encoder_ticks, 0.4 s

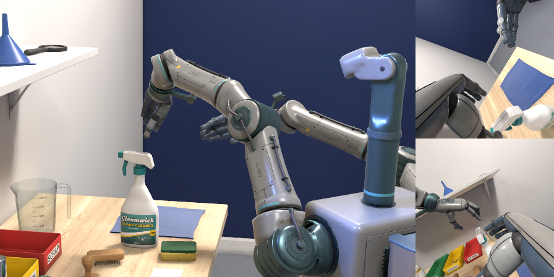R joints 98 34 100 68 -19 -52 31, 637 32 1221, -31 89 -33, 92 37 13, 89, tips 15 -5 122, 21 99 120, 4 100 123, -12 101 119, -28 98 100. L joints 142 -11 -25 48 58 -69 -41, 711 198 1233, 24 33 -91, -79 61 1, 70, tips 15 -5 122, 21 -90 123, 4 -90 123, -13 -90 120, -28 -91 103. Torso joints 774. Camera -936 949 1656, 85 -48 -24, -48 -87 2
3161,2433,3181,2827,1832,1454,2403,89,15,-5,122,21,99,120,4,100,123,-12,101,119,-28,98,100,3669,1918,1764,2599,2709,1264,1587,70,15,-5,122,21,-90,123,4,-90,123,-13,-90,120,-28,-91,103,774

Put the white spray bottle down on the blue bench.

3161,2432,3181,2826,1832,1454,2403,90,15,-5,122,21,99,120,4,100,123,-12,101,119,-28,98,100,3665,1933,1770,2512,2700,1185,1664,70,15,-5,122,21,-90,123,4,-90,123,-13,-91,120,-28,-90,103,774
